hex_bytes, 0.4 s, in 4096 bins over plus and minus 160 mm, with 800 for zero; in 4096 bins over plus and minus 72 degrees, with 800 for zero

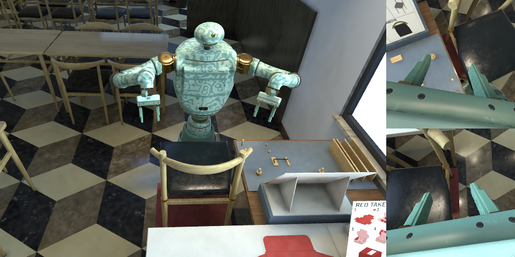R -175 855 1070, 11 86 -50, -98 -1 -22, 70. L 403 848 1117, -26 86 -44, -86 1 52, 70. Base. Camera 1976, 3 65 76, 100 -5 0

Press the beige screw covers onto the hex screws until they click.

7F97FC7FE8008008005CE7F27F68018008008005E3800800800
